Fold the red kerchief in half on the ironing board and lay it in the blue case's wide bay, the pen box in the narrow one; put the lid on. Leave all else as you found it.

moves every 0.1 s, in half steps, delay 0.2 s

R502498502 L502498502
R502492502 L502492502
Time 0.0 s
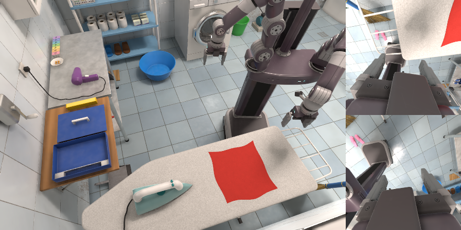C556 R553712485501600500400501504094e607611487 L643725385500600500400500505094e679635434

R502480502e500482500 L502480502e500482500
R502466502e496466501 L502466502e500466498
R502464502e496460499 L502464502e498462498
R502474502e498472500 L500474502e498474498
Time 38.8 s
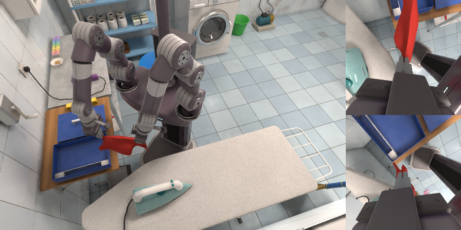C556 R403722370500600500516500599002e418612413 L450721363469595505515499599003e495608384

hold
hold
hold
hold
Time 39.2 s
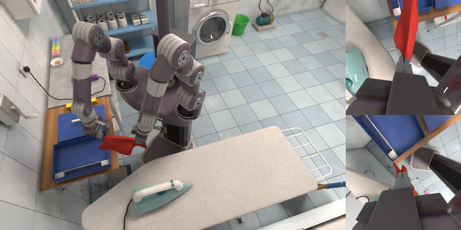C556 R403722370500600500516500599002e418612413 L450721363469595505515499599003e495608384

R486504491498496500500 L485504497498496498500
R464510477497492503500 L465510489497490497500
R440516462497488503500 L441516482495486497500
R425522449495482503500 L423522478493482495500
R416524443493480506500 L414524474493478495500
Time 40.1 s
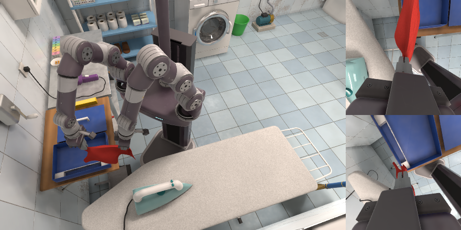C556 R382728356497600495499505600002e406621402 L429728356474596495498505600003e476614378

R415524441491480504500 L412524474493478495500
R415524441491480504500 L414524474492478493500
R420522444491480504500 L421522474492478493500
R437516455491484504500 L436518479495482495500
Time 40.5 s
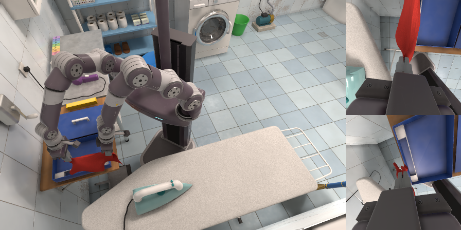C556 R364734343497599488483511598002e395632394 L410733351481597486482511598003e461624377

R456510467493488504500 L456512487495488497500
R480504482 L478504495
R495498495
hold
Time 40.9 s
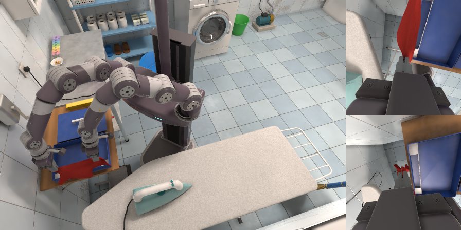C556 R349739333497599483471515595002e387644390 L395738346488597480470516594003e451635376

hold
L502498500
hold
R502498500
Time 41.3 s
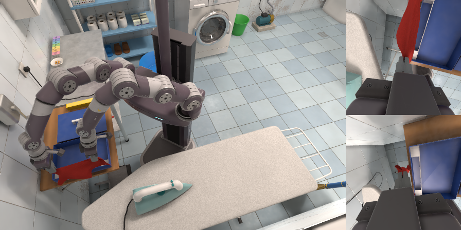C556 R348739332496598482470516594002e386645389 L394738346488597479469516594003e450636376

R504496499
R504496499
hold
hold
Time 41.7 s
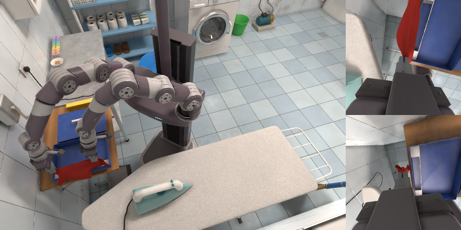C556 R348739332496598482471516594002e386645389 L394738346488597479469516594003e450636376

hold
hold
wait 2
R495504495497500507500 L497504495
R487510488497498513500 L489512488502498500500
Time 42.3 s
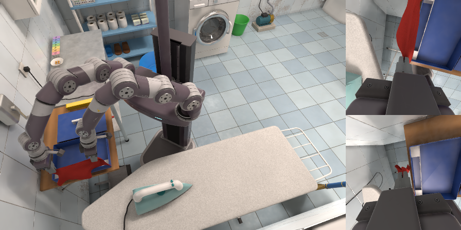C556 R348739332496598482471516594002e386645389 L394738346488597479469516594003e450636376

R483518487495498515500 L484520485
R480526492496500517500 L481526490500500502500
R482538510497500513500 L482538510
R483546533 L485548534500500502500
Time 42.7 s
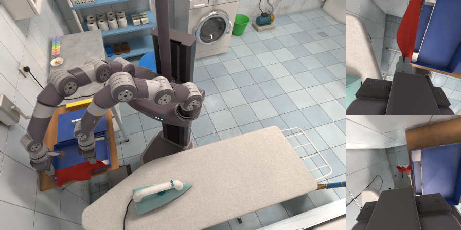C556 R345741330489597480469516594002e386646388 L392740344489597480469515594003e448639374

R480544558500500502500 L482546559502500502500
R479538574503502503500 L479538574504502501500
R478536578505502503500 L479536580504502501500
R478538578507502503500 L479540580507502503500
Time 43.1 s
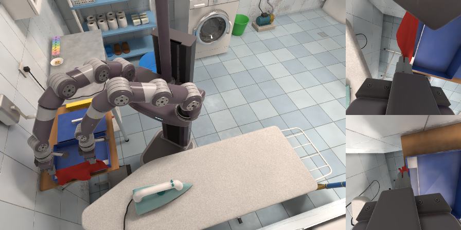C556 R341751336484597479468515594002e383649389 L387750350488597481468514594003e443646377

R478538577507502503500 L480540578507502505500
R478542577509502502500 L480542578509500504500
R480544576511502504500 L480544576511502504500
R481546572511502504500 L481548574511502504500
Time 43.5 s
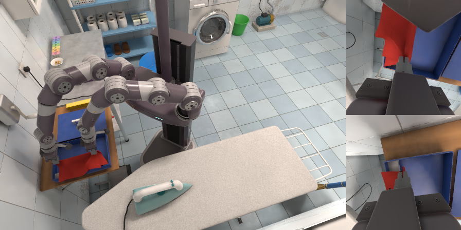C556 R336759353482597483469511594002e378650395 L382758367486598485469510595003e438652385

R483546563509502504500 L484548565509502504500
R485544554507502505500 L488544556509502502500
R488534539505502503500 L491536543507502503500
R494528530504502501513 L495530532505502503512
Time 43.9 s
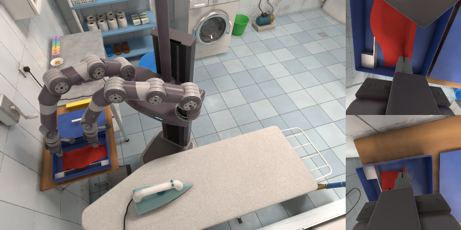C556 R332770368481598490470504595002e373655398 L378769382484598491470503595003e434661391

R498514517 L498514517
R500502508502500502514 L502502508502500500520
R501492504 L501494504
R502490502 L503492503
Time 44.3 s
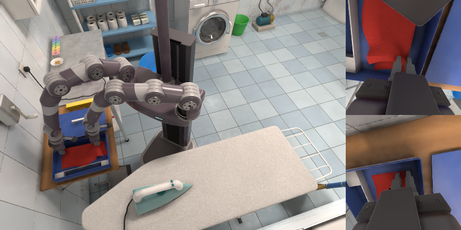C556 R329776375480598493471501596015e370660400 L376775388483598495471500596015e432667394

hold
hold
hold
hold
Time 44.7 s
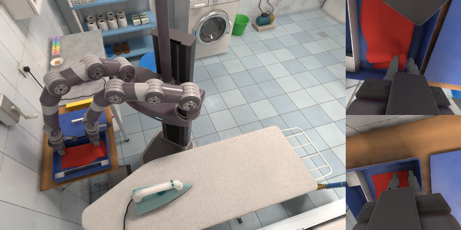C556 R329775375479598494471500596028e370659400 L376774389483598495471500596028e433667394

hold
R504496501 L504496499
hold
hold
hold
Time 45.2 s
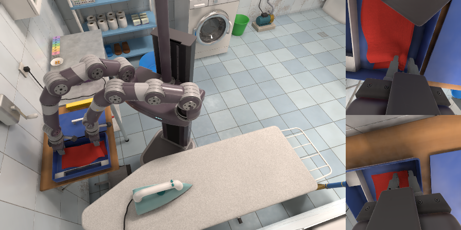C556 R329775375479598494471500596028e370659400 L376774389483598495471500596028e433666394

R502482502501500496500 L502482502501500496500
R503464503504500489500 L502464502502500491500
R502446502506500480500 L500444502503500487500
R502434502507502476500 L500434502504500483500
R504436499507502478500 L500436500504500483500
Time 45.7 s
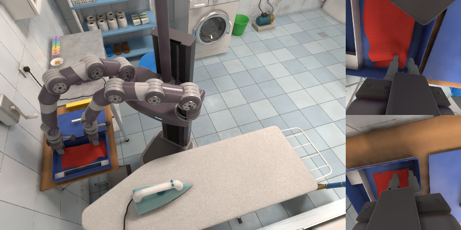C556 R329772375483598495471500596028e370656401 L376771389486599496471500596028e433665394

R504448499506500482500 L502450500505500485500
R502470500502500489500 L502472502
R500488502501500496500 L502488502
hold
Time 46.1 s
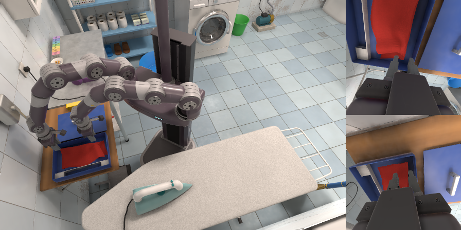C556 R330759375498600500471500596028e370651403 L376758389498600499471500596028e434661393

R502498502500500500500
hold
R505498503 L506498499
R513496513 L521494493
R523496528500500500503 L540486487
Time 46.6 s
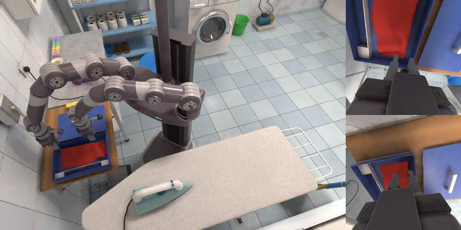C556 R329758375500600500471500596028e369651403 L376757389499600500471500596028e434661393

R536494543 L563478478
R547496557 L582472472500502498500
R553494564 L593468467
R554494568 L599468464
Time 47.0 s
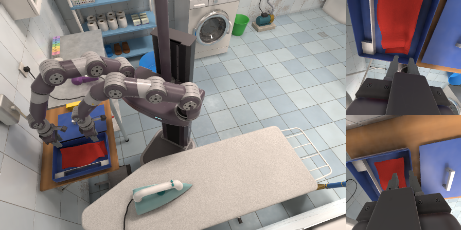C556 R334758381500600500471500596031e371647406 L383755386499600500471500596028e437653391

R553494572 L599468464
R549496575502500500504 L599468466
R541494583 L599468466
R532494591 L599468464
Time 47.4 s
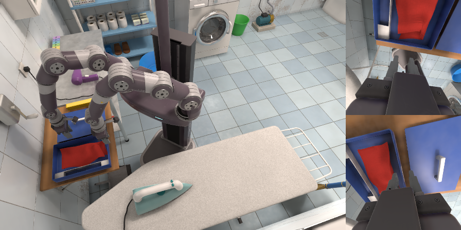C556 R345757395500600499471501596031e374638412 L403749379499600500472500596028e446637387

R524494599500502500500 L595470467
R515494605500502500504 L591472468
R508494609 L585472469
R501494608 L583472469
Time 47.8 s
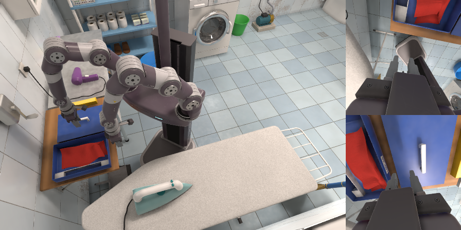C556 R352756414500600499472501596035e375633423 L423742371499600500472500596028e458626382

R499492609 L583472469
R501492608504500501504 L583474469
R502494610 L583474469
R501494608 L582474472
